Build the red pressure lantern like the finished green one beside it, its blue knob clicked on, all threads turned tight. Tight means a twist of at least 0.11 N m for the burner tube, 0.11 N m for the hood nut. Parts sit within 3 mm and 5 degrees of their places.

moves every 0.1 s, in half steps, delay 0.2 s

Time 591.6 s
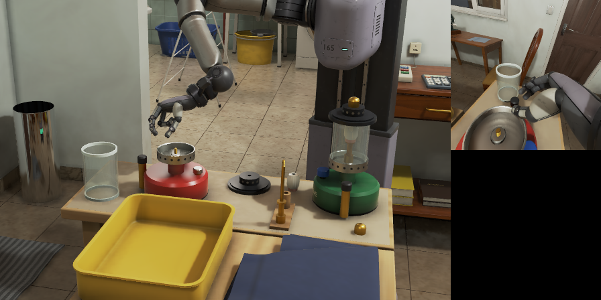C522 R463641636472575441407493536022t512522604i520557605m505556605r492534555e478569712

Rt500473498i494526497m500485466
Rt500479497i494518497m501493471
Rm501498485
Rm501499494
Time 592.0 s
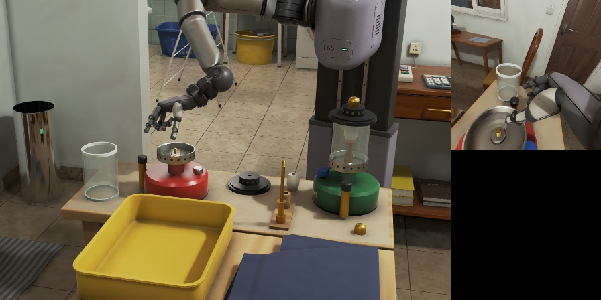C522 R463641636471575441407493536051t512497605i515584605m504537574r492534555e478569712

Rm500500497
hold
hold
hold
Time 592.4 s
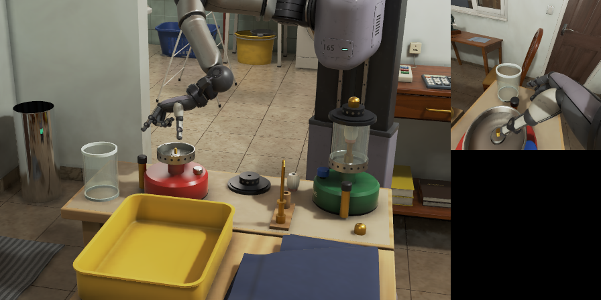C522 R463641636472575441407493536060t512489603i512588604m505537563r492534555e478569712

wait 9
R521498492497494500500t500510501i500495501
R542498481497488500500t500517501i500488501
R569498468493480499500i500488501
R590496457491476498500t500512500i500492499
R607498451490472496500t500513500i500492499
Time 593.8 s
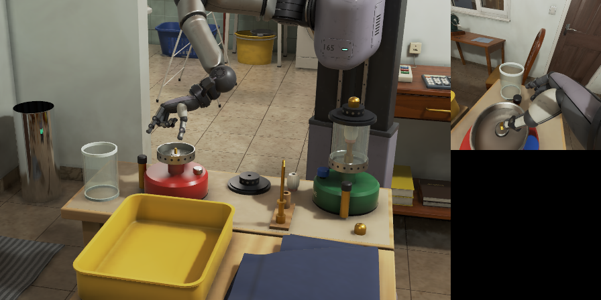C522 R469641634475574438405493531040t512504604i512576606m505537563r492534555e478569709

R615498445490468496500t500507500i500490499
R617504439490466496500t500505500i500489500
R617512436489466498500t500502500i500495500e516514426
R612524434487466496500t500502500i500496500e520526424
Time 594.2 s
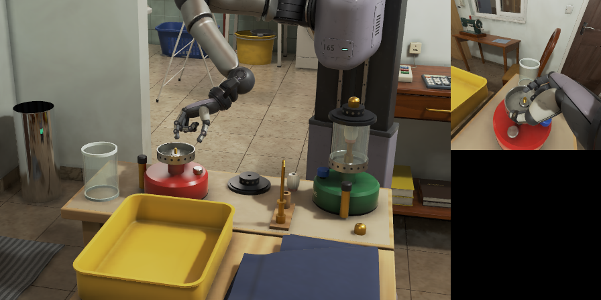C522 R486641625487571431401496515025t512513604i512565605m505537563r492534555e480569700

R609534431487466496500t501500500i500499500
R603542429487466496500t501503500i501494500m500500499
R603548429488464495500t500502500i500499500m500500499
R601554430488464495500t500506499i500495499
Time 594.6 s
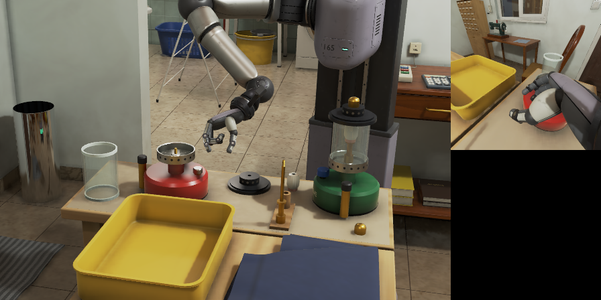C522 R504646614502566425400498497022t513515604i513562605m505537562r492534555e484573686

R603556434490466496500t500501500i500502500m500500501
R599556441489468498500i500502500
R594552450489470498500
R579544461491474498500
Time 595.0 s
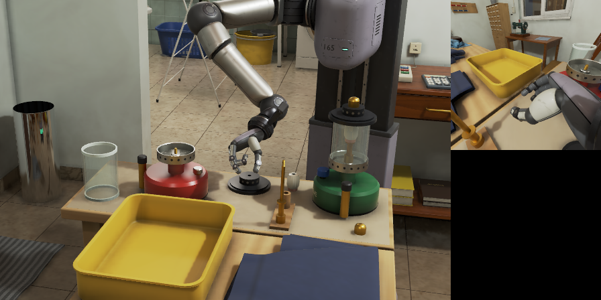C522 R520655603517561423402500478018t513518604i513561605m505536562r492534555e491581674

R561534472494480497500
R537520483
R519510491
hold
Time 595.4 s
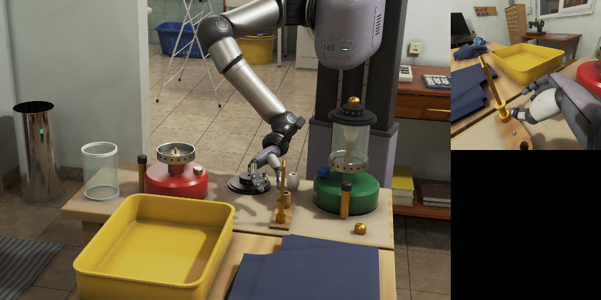C522 R531660598527558423406500467019t513518604i513562605m505537563r492534555e496586669

hold
hold
R505506488t500502500i500497500
R509516478t500504500m500500499
R513522468t500502500i500498500
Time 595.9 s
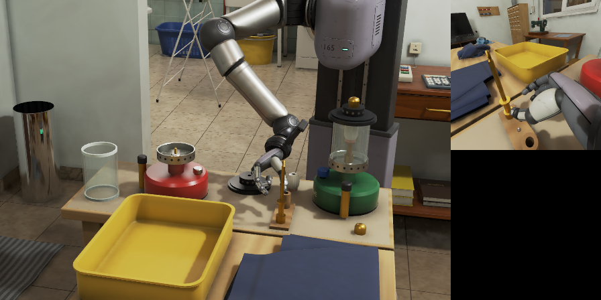C522 R532661597528558423406500465019t513518604i513562605m505537563r492534555e497587668

R512524465t500504499i500496499
R514524467t501510498i501490498m500500498r500500498
R511520473t500502500i500499500m500500501r500500501
R509514481t500506499i500495499m500500499r500500499
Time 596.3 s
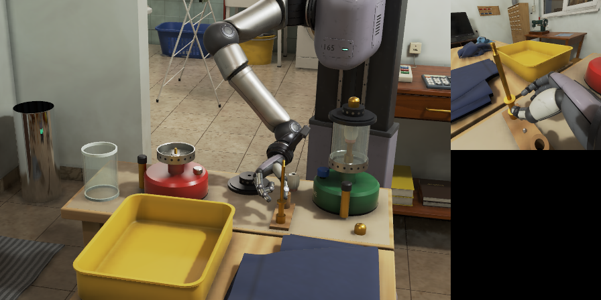C522 R533664593528558423406500465015t513521604i513559605m505536562r492534555e500590665

R505506491t499494501i499505501m500500501r500500501
Ri499504501m500500501
Rt499494501
hold
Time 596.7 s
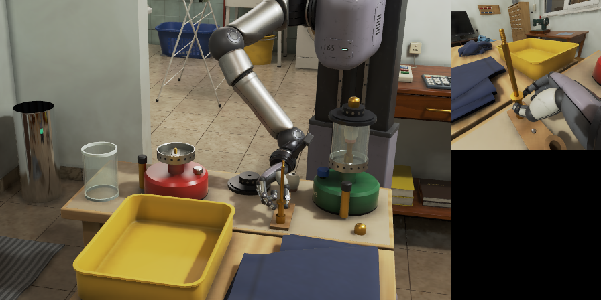C522 R535667589528558423406500466009t513524604i513555604m505536561r492534555e503592663

Rt500499500
hold
Rt500502500i500499500
Rt500505500i500495500
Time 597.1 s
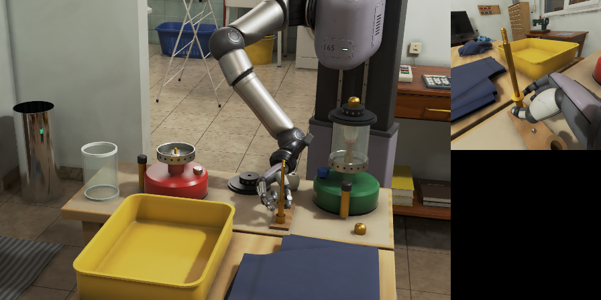C522 R535667589528558423406500466015t512520604i513558605m505536562r492534555e504592663

hold
Rt500504500i500495500
Rt500504500i500495500
Ri500495500
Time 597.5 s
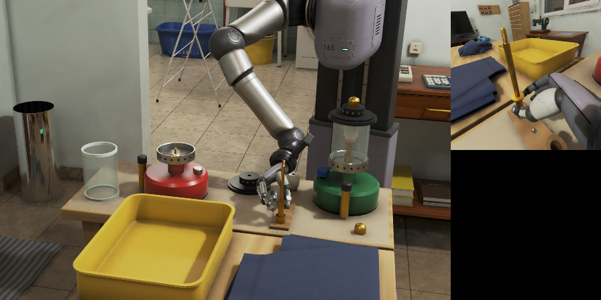C522 R535667589528558423406500465009t512524604i513555605m505536562r492534555e504592663

Rt500504500i500495500
Rt500499500i501495500
hold
Rt501506498i501494498m500500499
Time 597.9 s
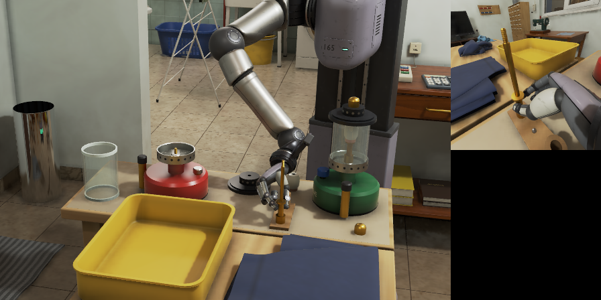C522 R535667589528558423406500465004t512526605i513550606m505536562r492534555e504592663

Rt502514496i502490496m500500498r500500498
Rt502520493i502485493m500500497
Rt502518494m500500497r500500497
Rm500500497
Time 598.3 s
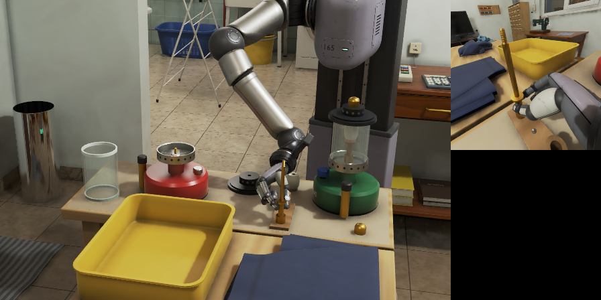C522 R535667589528558423406500466003t513527604i514547605m505536561r492534554e504592663

Ri503485493m500500497r500500498
Rr500500498
Ri503486494m500500497r500500498
Rt502512497i502491497r500500498
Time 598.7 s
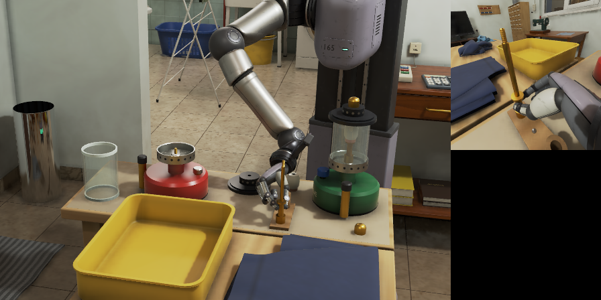C522 R535667589528558423406500465002t512527604i513547605m505537558r492534552e504592663

Rt501508498i501494498m500500498r500500498
Rm500500498r500501498
Rm500501498
hold
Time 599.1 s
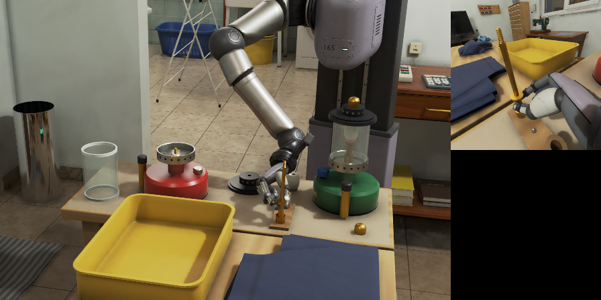C522 R535667589528558423406500465003t513527604i514548605m505537555r492534549e504592663

R500500500
Rr500501499
hold
hold
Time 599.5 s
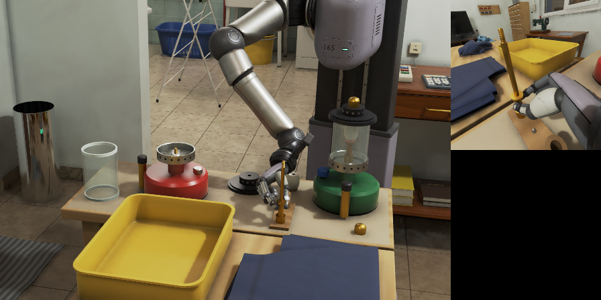C522 R535667589528558423406500465003t513527604i514548605m505538553r492535548e504592663

R500480500
R499460501e485482508
R493434505497502500500
R482420514499504501500
